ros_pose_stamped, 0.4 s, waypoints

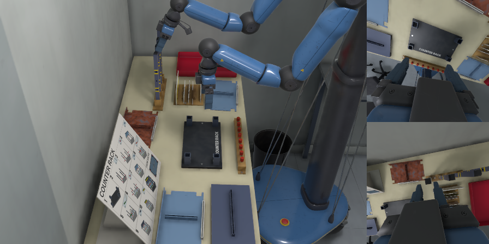R 670 -244 336, 40 -5 -92, -13 -99 0, 30. L 501 89 280, 0 0 -100, 0 -100 0, 94. Base. Camera 717 1419 1246, -7 -77 -63, -100 10 0
right_pose: {position: {x: 0.6696, y: -0.2445, z: 0.3359}, orientation: {x: 0.976, y: -0.065, z: 0.205, w: 0.014}}
right_gripper: {position: 0.0299}
left_pose: {position: {x: 0.5010, y: 0.0887, z: 0.2795}, orientation: {x: -1.000, y: 0.000, z: 0.000, w: 0.000}}
left_gripper: {position: 0.0940}
base: {forward: 0.0000, left: 0.0000, turn_left: 0.000}

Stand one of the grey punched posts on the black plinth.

right_pose: {position: {x: 0.6841, y: -0.2469, z: 0.3023}, orientation: {x: 0.975, y: -0.073, z: 0.208, w: 0.013}}
left_pose: {position: {x: 0.5008, y: 0.0888, z: 0.2796}, orientation: {x: -1.000, y: 0.000, z: 0.000, w: 0.000}}
